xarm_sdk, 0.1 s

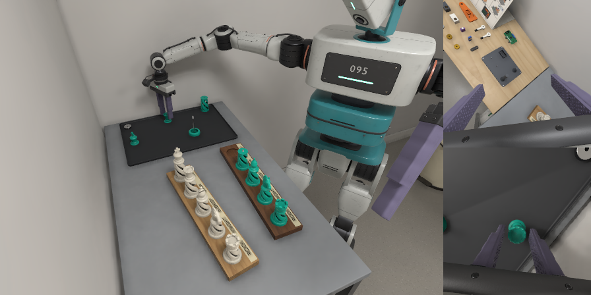R 230 -754 843, 0 0 -100, -16 -99 0, 46. L 701 186 1220, 55 -14 -82, 38 -84 40, 128. Camera 1008 80 1506, -65 -44 -62, -55 84 -1
right.set_servo_cartesian([230.1, -753.7, 843.3, -179.9, 0.1, -9.2])
right.set_gripper_position(308)
left.set_servo_cartesian([701.2, 186.1, 1220.3, 154.0, -24.0, 35.5])
left.set_gripper_position(850)

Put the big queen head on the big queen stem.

right.set_servo_cartesian([229.9, -753.8, 843.4, -179.9, 0.1, -9.2])
right.set_gripper_position(43)
